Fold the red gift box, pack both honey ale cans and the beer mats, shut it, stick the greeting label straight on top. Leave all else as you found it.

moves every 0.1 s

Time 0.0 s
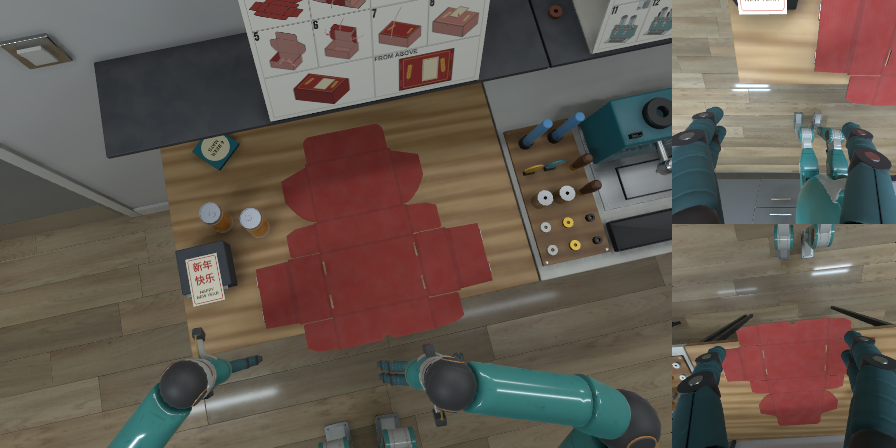C579 R542729225500600500401500484126t500425646i512574647m488574647e612689208 L442748221500600500599500516126t500575645i512426647m488426647e401702159

hold
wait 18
R500497500e499504505 L500497500e499503502
R500490499e497509512 L500489500e497504505
R500482499501500500500e495507515 L500482500501500500500e497501506
R500475499e493502513 L500475499e498496506
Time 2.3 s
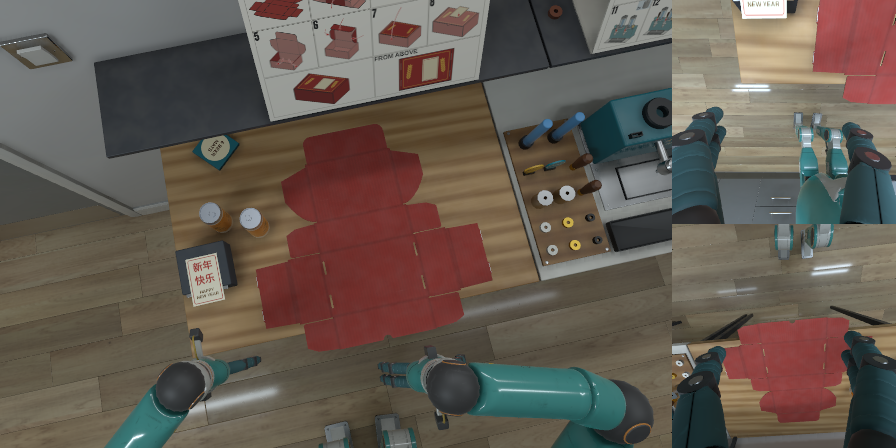C579 R542725225500600501401500484126t500425646i512574647m488574647e610692212 L442743221500600500599500516126t500575645i512426647m488426647e400703161

R500472499e492497510 L500472499e500493507
R500475499500500500500e493493506 L500475499e501490505
R500479500e495491503 L500480500e501488503
R500482500e495490502 L500481500500500501500e502488502
R499483500e496490501 L500482500e502489502
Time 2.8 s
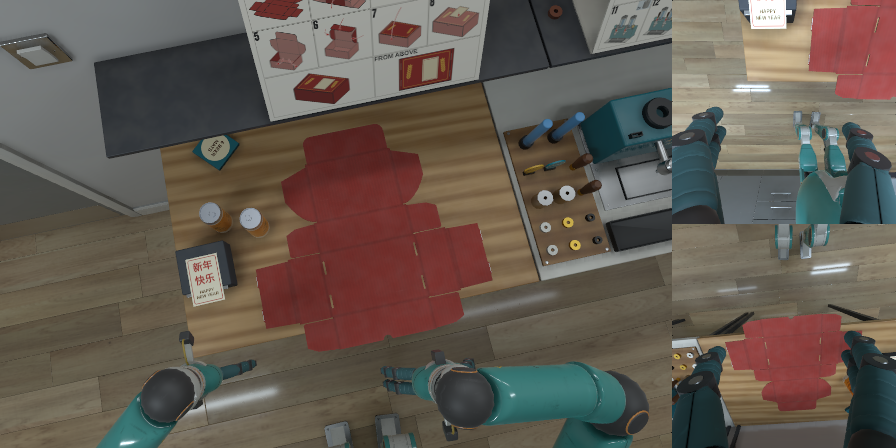C579 R542711225500600502401500484126t500425646i512574647m488574647e607688215 L442729221500600501599500516126t500575645i512426647m488426647e401698163

R500484500e497488499 L500484500e502492503
R500488502e500487497 L500489501e502494503
R499497503499500500500e501490498 L500498501499500500500e501499504
R499503502 L500503502e501503503
L500504501499500500500
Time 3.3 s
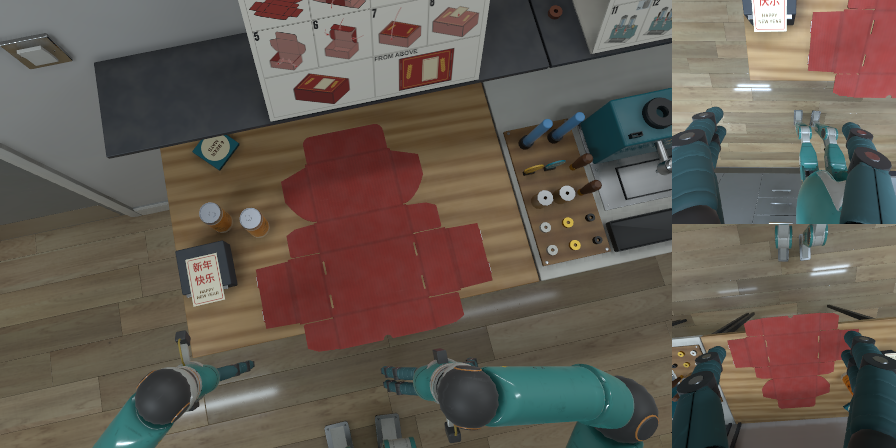C579 R541707225500600500401500484126t500425646i512574647m488574647e607683214 L442726221499600500599501516126t500575645i512426647m488426647e402696164

L500500500
hold
R501499499t500502500i500498500m500498500 L501498499t500497500i500503500m500503500
R511512504500500502500t500511500i500489500m500489500e518501494 L512505495501500497500t500489500i500511500m500511500e498496495
R523529509499499505500t500512500i500488500m500488500e539503486 L526512490501499493500t500488500i500512500m500512500e495497491
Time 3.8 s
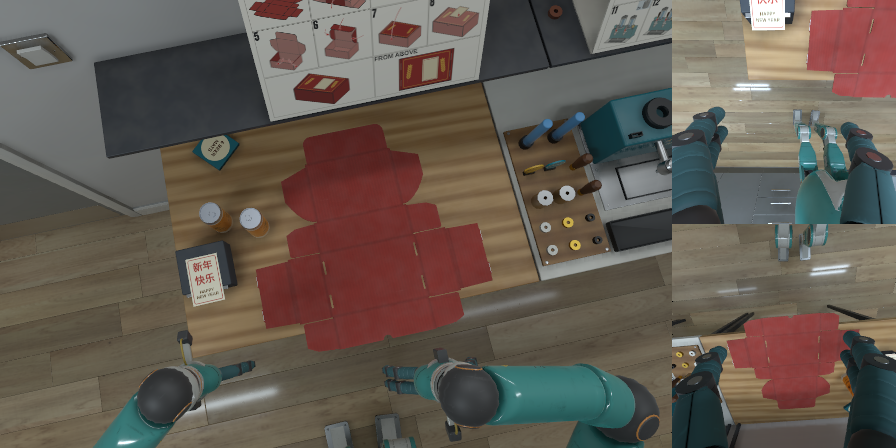C579 R543709226499600501401499484125t500428646i512570647m488570647e610683213 L444727220501600500599499516124t500571646i512430647m488430647e401695164

R531538511498499506500t500511500i500489500m500489500e546510483 L535515486502499491500t500489500i500511500m500511500e495502492
R532538511498500506500t500508499i500490499m500490499 L535516486502500490500t500492500i500511500m500511500e496506494
R531538512499500506500t500506500i500489500m500489500 L523511491501500493500t500494500i500511500m500511500
R529536512499499506500t500505500i500489500m500489500 L508503497t500495500i500511500m500511500
R520526507499499504500t500506500i500488500m500488500 L502500499500500499500t500494500i500511500m500511500
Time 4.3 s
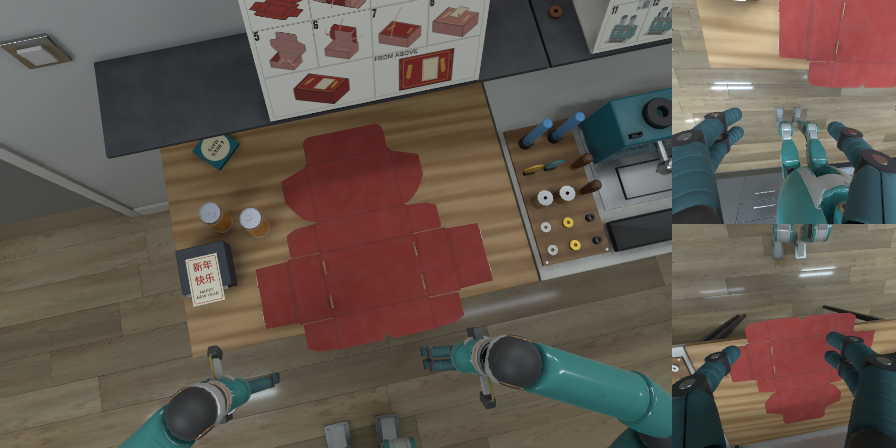C579 R560730232488599498402487483093t500442646i512552647m488552647e632692204 L458733215513599503598486517093t500558646i512448647m488448647e400697162

R508509503t500507500i500489496m500489496 Lt500493500i500511496m500511496
Rt500508500i500489492m500489492 Lt500492500i500511492m500511492
Rt500508500i500487485m500487485 Lt500492499i500512486m500512486
Rt500509497i500488487m500488487 Lt500491497i500512487m500512487
Rt500509494i500489491m500489491 Lt500491494i500511491m500511491
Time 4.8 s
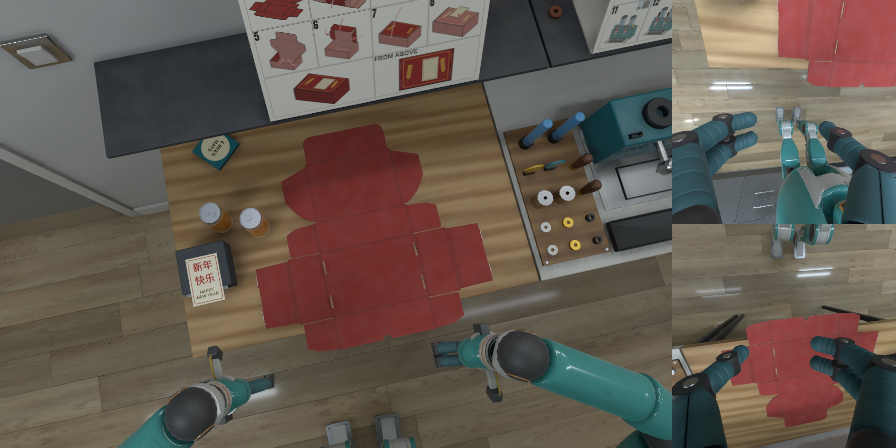C579 R562733233486599498402486483063t500453645i512533634m488533634e634694203 L458733215514599503598486517063t500547645i512466635m488466635e400697161

Rt500509491i500497497m500497497 Lt500491491i500504496m500504496
Rt500511487i500496499m500496499 Lt500489487i500502499m500502499
Rt500511489i500497500m500497500 Lt500489489i500503500m500503500 B504496501
Rt500509493 Lt500491493 B511488502
Rt500506498i500499500m500499500 Lt500494498i500501500m500501500 B518481503
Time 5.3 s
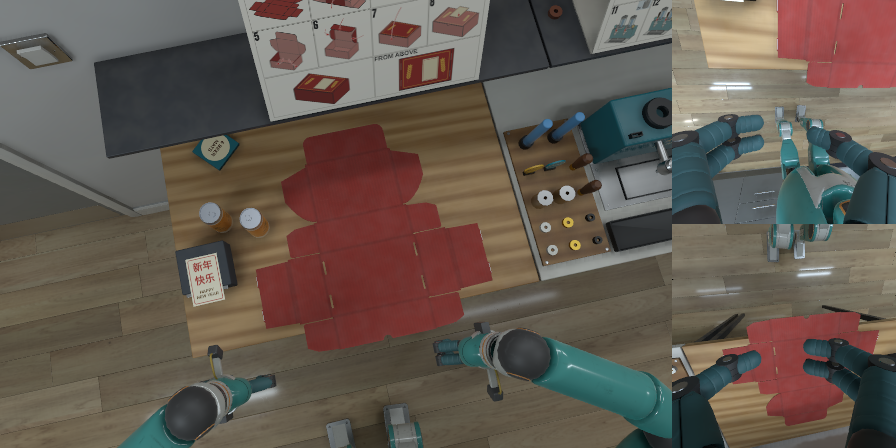C579 R562732234487599498402487482040t500470630i512526631m488526631e636694206 L459733216514599503597485517040t500530630i512473631m488473631e401697163

Rt500500503i500495498m500495498 Lt500500503i500505498m500505498 B524475504
Rt500495502i500499500m500499500 Lt500505502i500501500m500501500 B529470504
Rt500503499i500499500m500499500 Lt500497499i500501500m500501500 B530468504
R500500500t500504497i500502501m500502501 Lt500497498 B530469505
Lt500496498 B529471505
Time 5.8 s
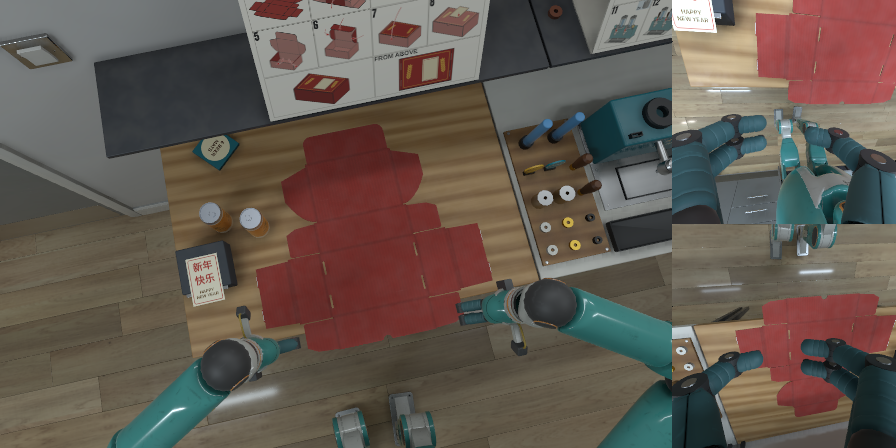C579 R574733254487599497403486481035t500472631i512524630m488524630e647694225 L471733234514599503597486519036t500528631i512475631m488475631e413697179

B525474504
B520479503
B514486502
B506493501
hold
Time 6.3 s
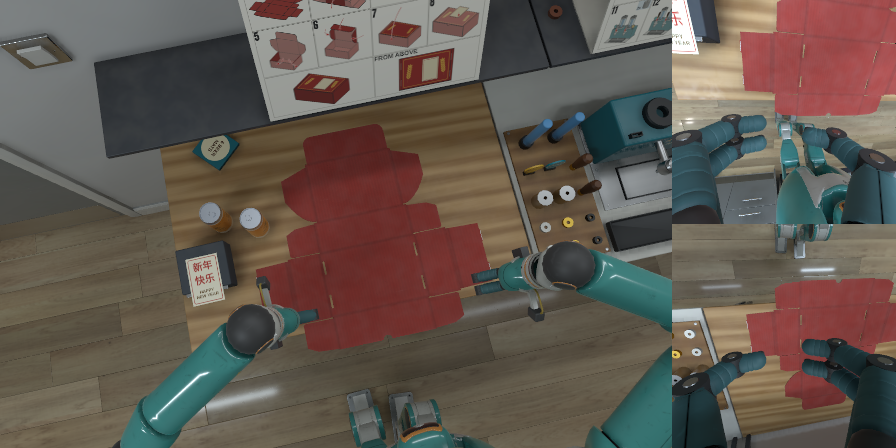C579 R581733266486599497403486480035t500474629i512525631m488525631e654694238 L478733245514599503597486520035t500527630i512475631m488475631e421697189

hold
hold
hold
hold
hold
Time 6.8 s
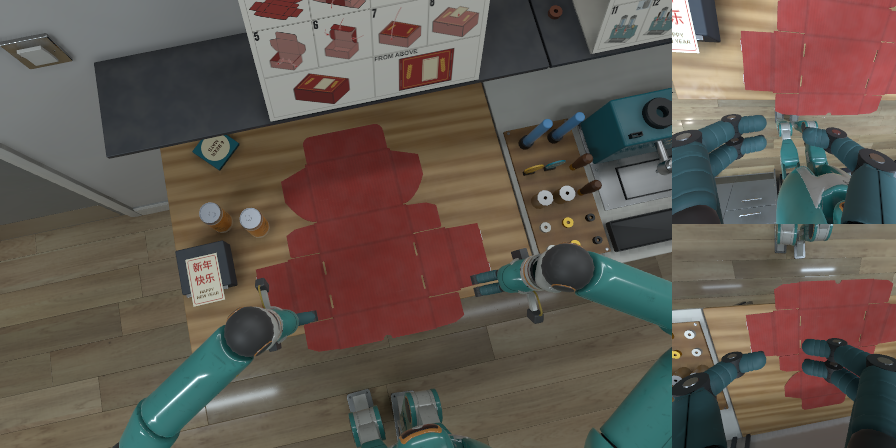C579 R581733265487599497403486480035t500474629i512525631m488525631e654694237 L478733244514599503597486520035t500527630i512475631m488475631e421697189

hold
R496516515500500501500 L498516514500501499500
R491532530500500502500 L497533528500503498500
R490540537499500503500 L496540534500503498500
R490538537500500503500 L496537534501503498500
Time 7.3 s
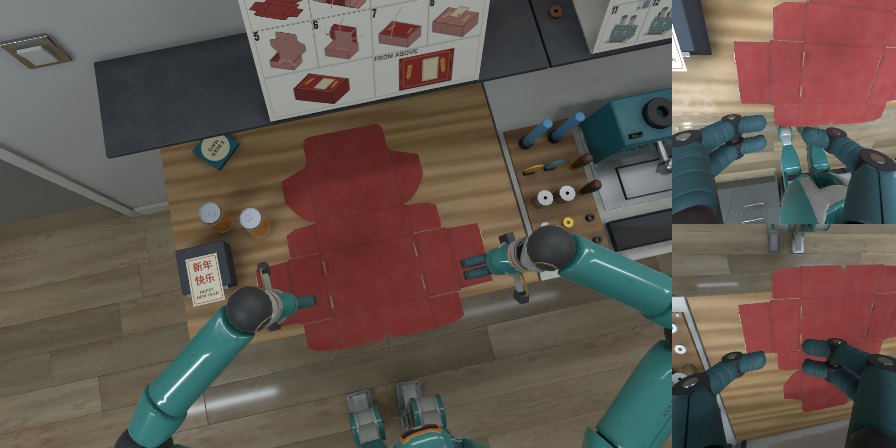C579 R578744275484599496403483480035t500474629i512525631m488525631e651700242 L477744254516599502597483517035t500527630i512475631m488475631e422703194

R490537535500500503500 L496537532501503497500
R490537535500501503500 L496538532501503497500
R490537535501501503500e482518512 L496538533501503498500
R490538536501500503500e479518512 L496538533501503498500
R490538536500500503500e476520512 L496537533501503498500
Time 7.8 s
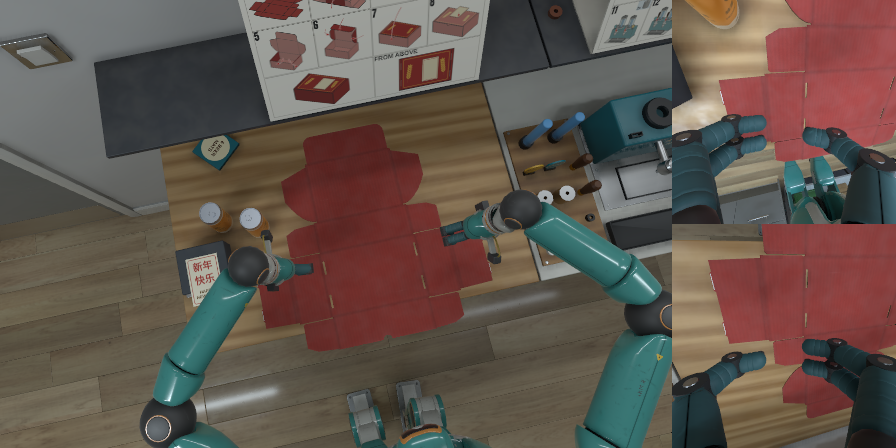C579 R572765295479598495404478481035t500474629i512525631m488525631e641711249 L475764272522598501597478511035t500527630i512475631m488475631e429714204

R490538535500500503500 L495538533501503498500
R490538536 L496539533501503498500
R490535534501501502500 L496535530502502498500
R494522520 L498521518501501499500
R498507506501500501500 L499506506
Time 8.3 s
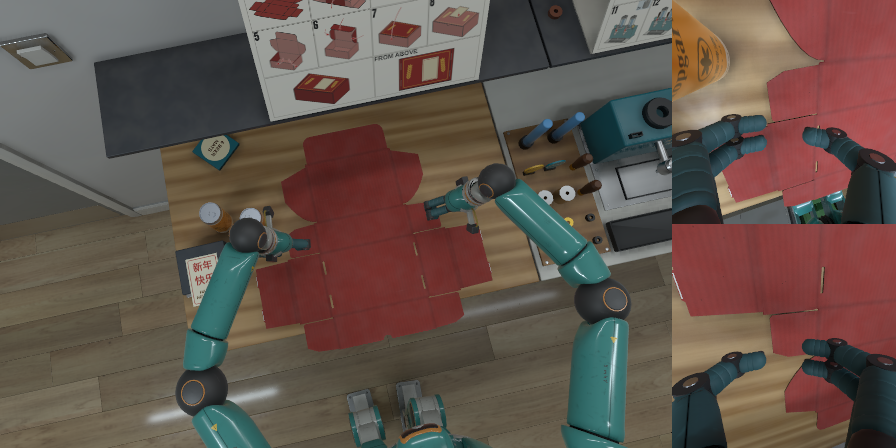C579 R568783311475597494405474481035t500474629i512525631m488525631e625722254 L473782287526597501596474506035t500527630i512475631m488475631e439724214

hold
hold
R498513501 L501513501
R496526502 L502524502
R497529501 L502526501
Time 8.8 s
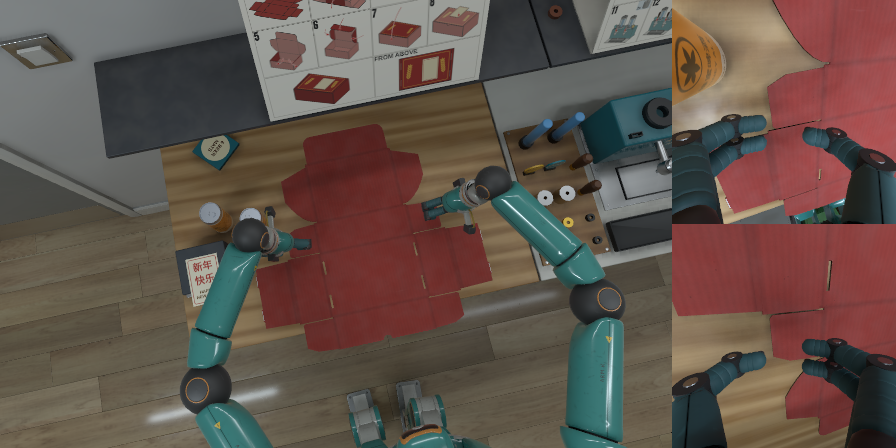C579 R567789311475597495405474481035t500474629i512525631m488525631e624725254 L474788288526597501596474506035t500527630i512475631m488475631e440727214

R498523500 L502520501
R499518499 L501517500
R500514500 L501514500
R500509500 L500508500
Rt500499501
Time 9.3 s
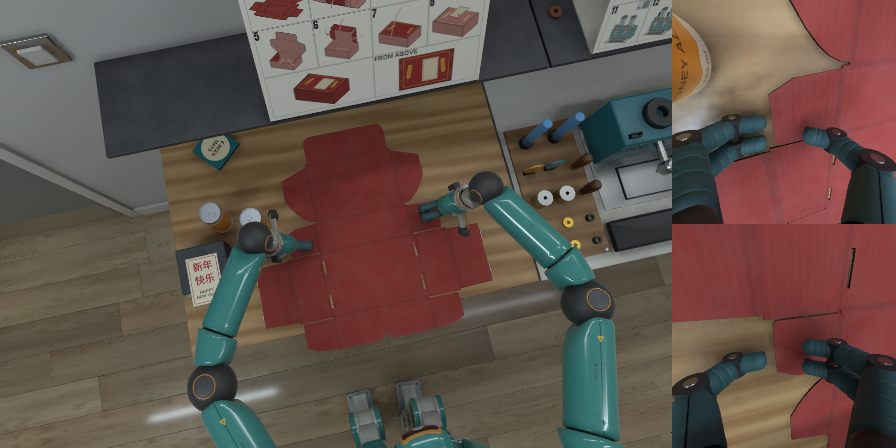C579 R567796312475597496405475481034t500475628i512525631m488525631e622729254 L474795288526597502596474506034t500527630i512475630m488476630e442731214

R499508500t500498502 Li500499501m500499501
Lm500498501
Li500498501
R496506499499499502500t500498502 L503502501m500498502
R492504498 L506502502i500497502m500497502
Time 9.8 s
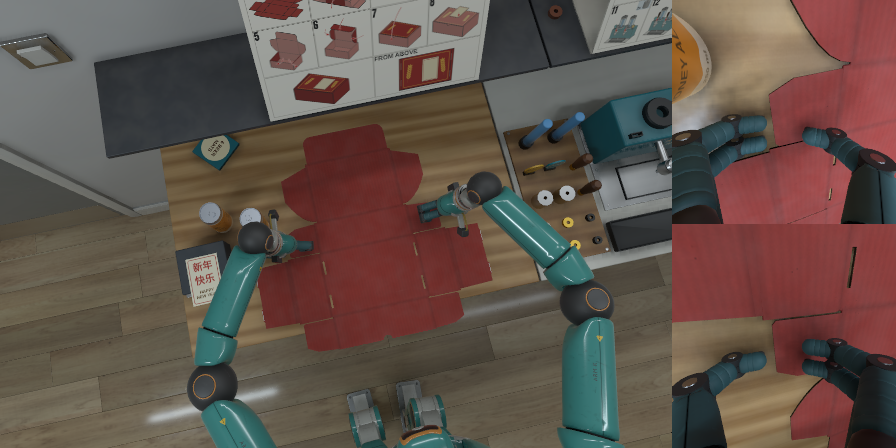C579 R566796312476597496405476481034t500474629i512525631m488525631e622729254 L474796288525597502597475506034t500527630i512476630m488476630e442731215

R490503498t500499502e496499501 L508502503
R489501498 L508501502
R492495498 L506495501
R495487498t500501501 L505488501
R493478498 L508479502i500502500m500501500
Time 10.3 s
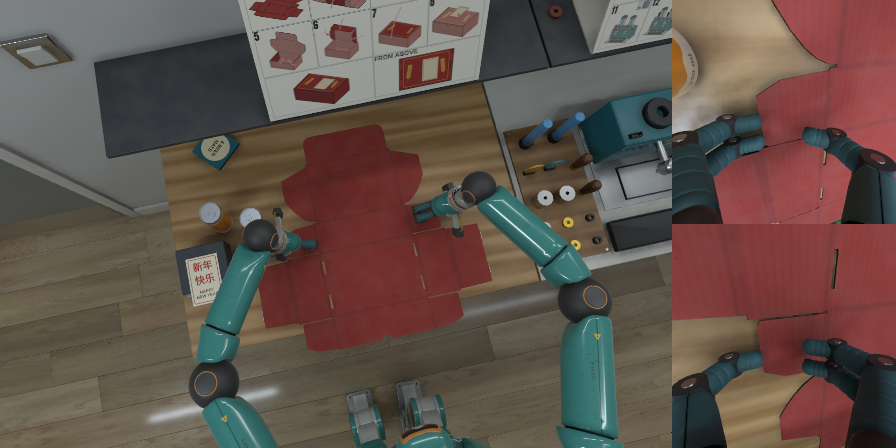C579 R563794311475597495405475481038t500470631i512525631m488525631e621727254 L477793289525597501597475507038t500527630i512470632m488473631e443730215

R489473497t500504499 L512474502i500504499
R483474496t500505498 L517473505501499499500i500506498m500503499
R478477495t500506498 L522476507500497499500i500508498
R473482494t500507498 L527482509500496499500i500509498
R470487493t500507498 L529488510500495499500i500511498
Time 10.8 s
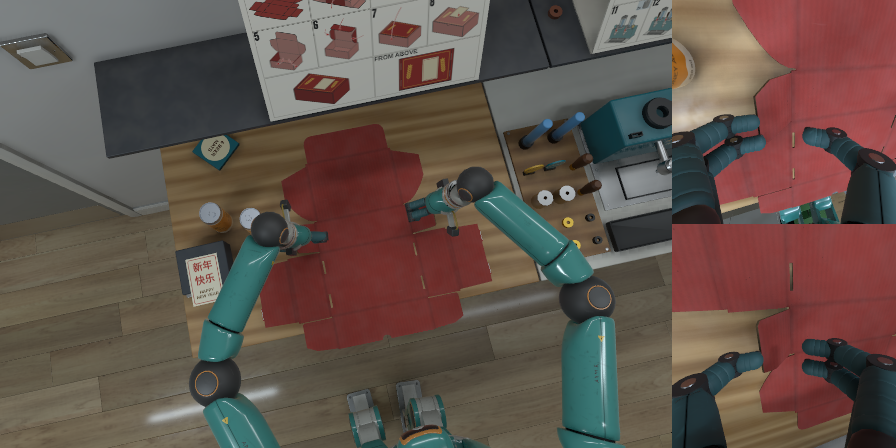C579 R556781310475597496405475481038t500471630i512525631m488525631e617721255 L484781290525597503596475511038t500527630i512469631m488474631e445723218

R469494493 L531494511500495499500i500510499
R469499493 L532501511500495498500i500509500m500498501
R470506494499500503500t500500502e482502501 L530508510500496496500i500504501m500497502
R472511494498500506500t500498503e487506500 L527515508501498494500m500495504
R476517496498500509500t500496504 L522522507502499490500i500497503m500493505
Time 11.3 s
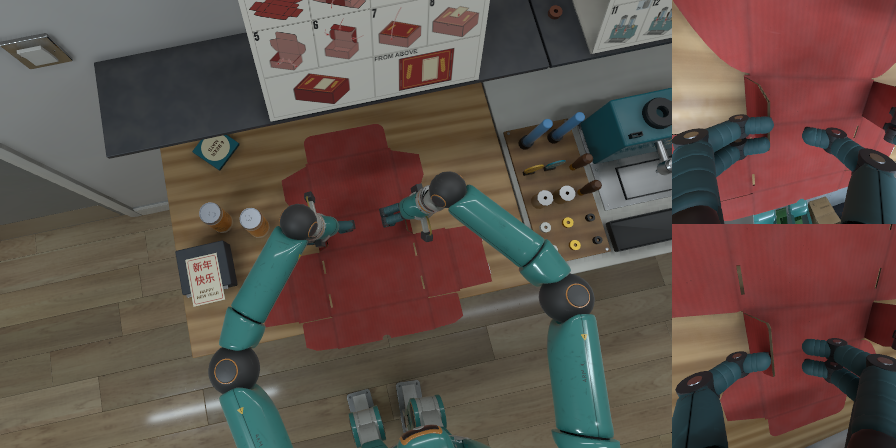C579 R540779306472596495406472481030t500478627i512525631m488525631e608721256 L500777295528596506594472519029t500527630i512482628m488479628e454724223

R479520497498500513500t500496502 L520524505503500487500i500495503m500496502
R484523496497500514500 L515524503503500486500i500495503m500500499
R490526497497500513500t500497501 L511526502503500487500i500495502m500501499
R494521499 L506521501i500497500
R496513500500500500500 L503513502500500500500i500497499
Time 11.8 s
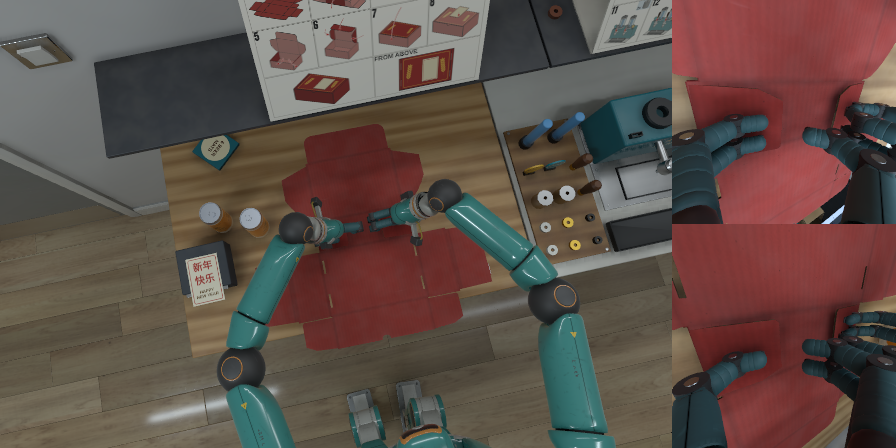C579 R531791304452587490414451482035t500474630i512525631m488525631e608732254 L508791298548587510586451517034t500527630i512476631m488474630e454735221

R496508504t500498500 L501508505499500502500
R497508508 L500508508i500497500
L499507507
R498507504
Li500497501
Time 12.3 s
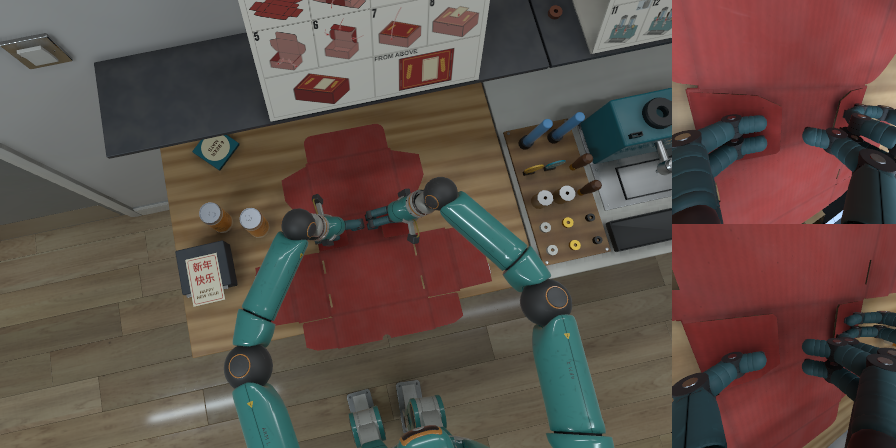C579 R530792306455589491413454483035t500474629i512525631m488525631e603732254 L508791299545589509587454518034t500527630i512475630m488476630e458734223

Lm500499502
R501504503500499501500t500498502 L498504502
R510489504501499498500 L489488500500500502500m500498502
R521472506502499494500 L478472498499500506500
R533467507502500492500 L468466493499501508500i500500501
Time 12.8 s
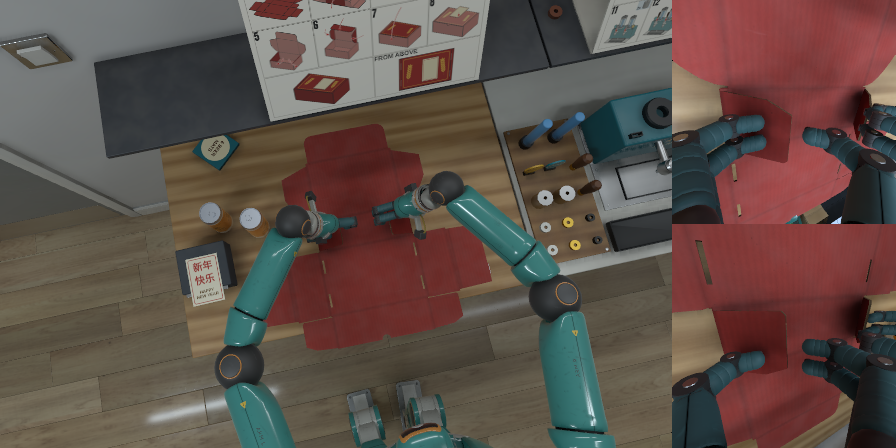C579 R536784308461592493410460481036t500472631i512525631m488525631e607728255 L502784299539591509590460519036t500527630i512473631m488474632e454730223

R542476504501500492500t500501500e525478502 L461476487498501508500i500501500
R546486498501500492500t500501499 L459485480497500508500m500500499
R545490490501499492500 L463489473498500508500
R540495477501499493500t500501499 L473495464499500506500e465488474
R532500466500500496500 L484501456498500504500i500501500e466492471
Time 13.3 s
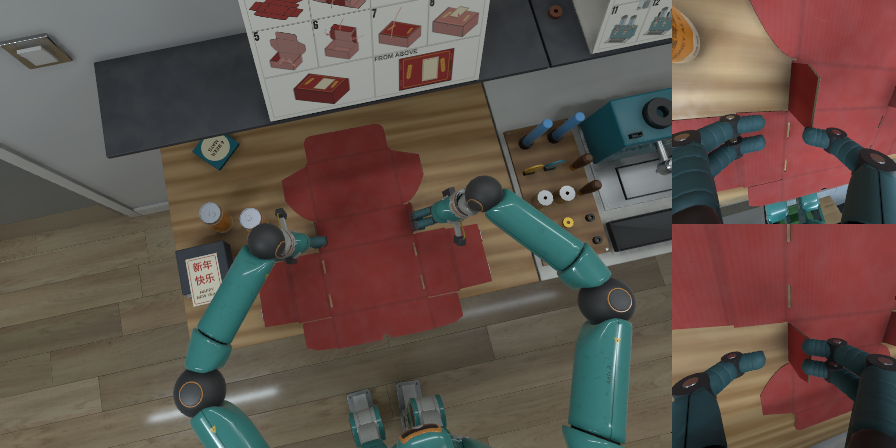C579 R560778302474596495406473480035t500473630i512525631m488525631e626719254 L483777284526596506594473519036t500527630i512474631m488474631e438722213

R526505459 L493504452
R523510455 L498509450
R521508454e539495482 L500508449
R520508453 L500509449
R519509452 L501509449
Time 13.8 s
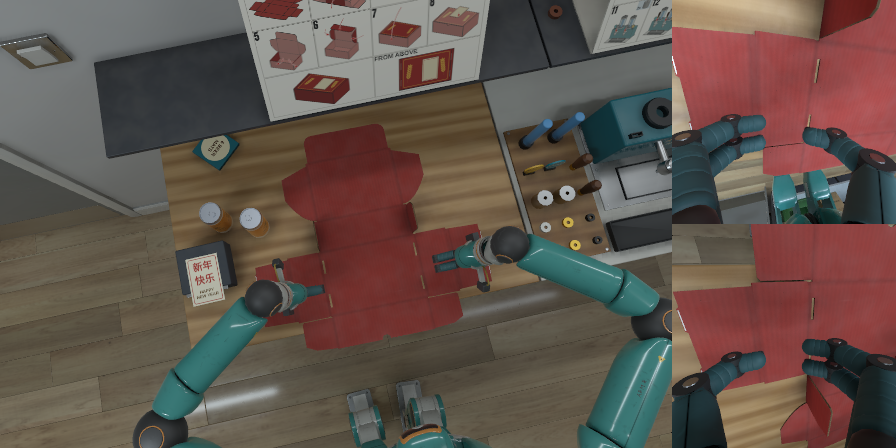C579 R572782277474597496405474480035t500473630i512525631m488525631e650717244 L481782256525597506595474520035t500527630i512475631m488474631e422721195

R518510452 L503510450
R516512452 L506512450
R512512455 L507512454
R507508472 L505508471
R502503491
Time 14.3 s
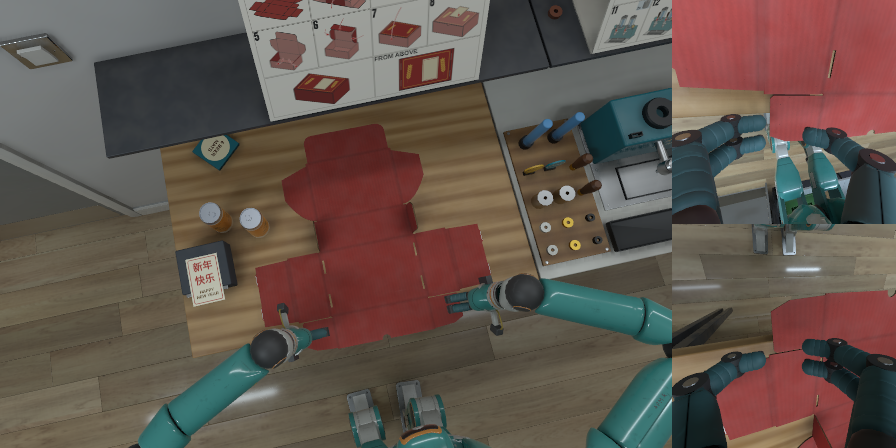C579 R578787256474597496405474480035t500473630i512525631m488525631e662716235 L484786235525597506595474520035t500527630i512475631m488474631e415719180

R500501500
hold
R500502500 L500502500
R497514502500501500500 L499514501500501500500e501503502
R495525504 L498526502
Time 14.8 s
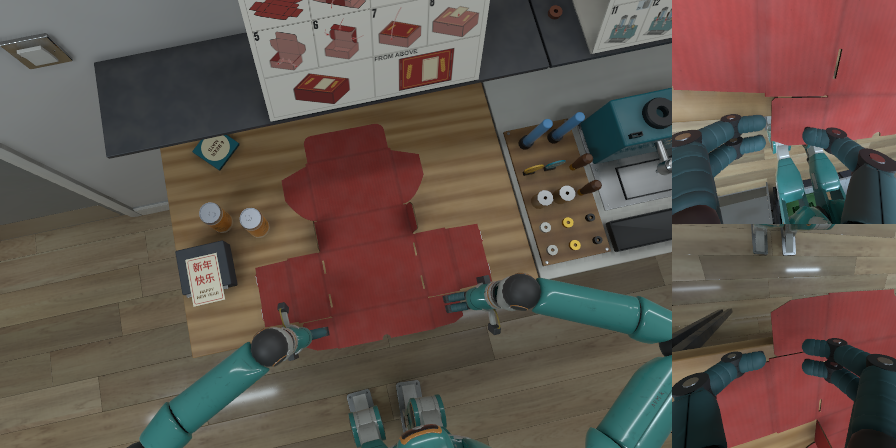C579 R578791257474597495405474481035t500473630i512525631m488525631e661718235 L484790235525597505595474519035t500527630i512475631m488474631e415719181

R497525503500501500500 L499525502500501500500
R499518501 L499518501
R500509500 L500509500
hold
Li500498502
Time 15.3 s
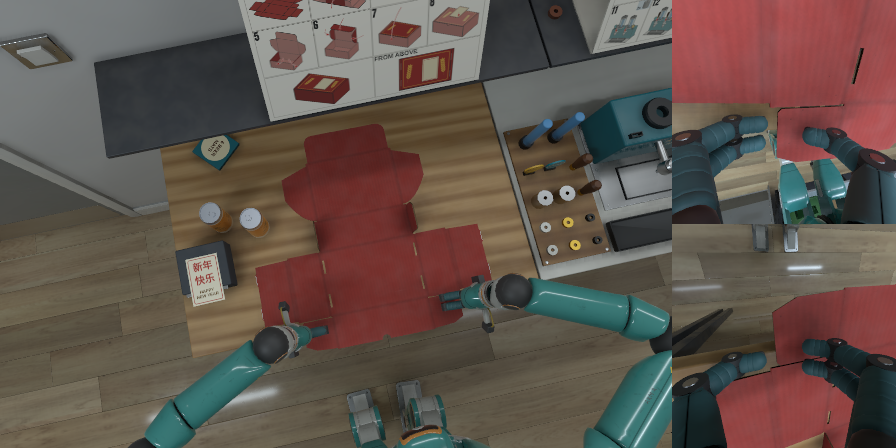C579 R577796258476597496405475482034t500474628i512525631m488525631e660722236 L483796236525597505595475519034t500527630i512477628m488474631e416723182

Li500497503
R499506499t500499502
R496505499 L504503500i500496504
R492503498 L508503501
R490502498e495501504 L511502502i500496505
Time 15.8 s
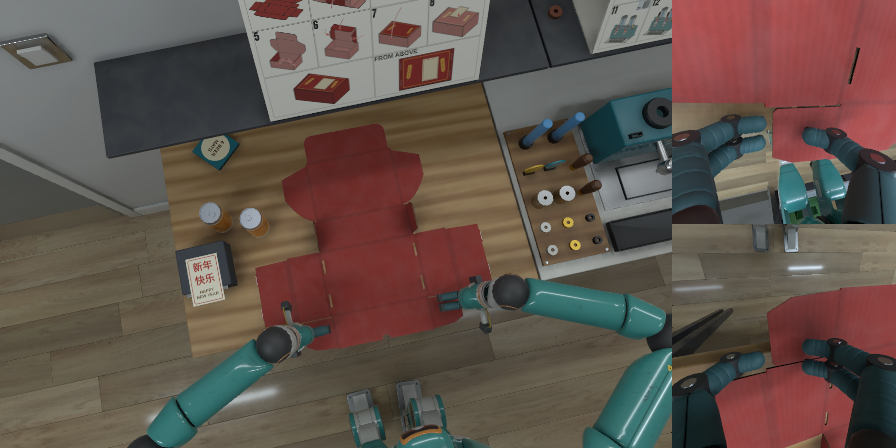C579 R575796257476597496405476482036t500472630i512525631m488525631e659722237 L485796236524597505595475519035t500527630i512475629m488474631e416723183

R490501497 L511501502
R493495498 L507496501i500496504
R496487499 L505489500
R494479498t500502500 L507480500m500502500
R490474496t500503499 L511474502i500501501
